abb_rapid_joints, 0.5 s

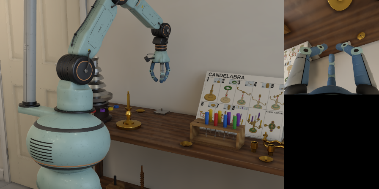R joints 13 25 95 3 53 -54, 504 -110 231, 3 2 -100, 77 63 3, 27, tips 0 -22 146, 19 11 147, -19 11 146. Torso joints 304. Base. Camera -1218 -1047 626, 83 50 -24, 52 -85 0
MoveAbsJ [12.9,25.0,95.4,3.2,52.8,-54.0], vmax, fine, tool0;
g_MoveTo 27.3;
Set_thumb [0.0,-21.5,146.5];
Set_index [18.8,10.8,146.6];
Set_middle [-18.8,10.8,146.3];
Set_torso [303.7];
Set_base [0.0,0.0,0.0];

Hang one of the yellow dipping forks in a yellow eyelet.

MoveAbsJ [26.7,27.6,95.3,5.2,50.4,-72.3], vmax, fine, tool0;
Set_thumb [0.0,-21.1,146.4];
Set_index [18.2,10.5,146.6];
Set_middle [-18.2,10.4,146.3];
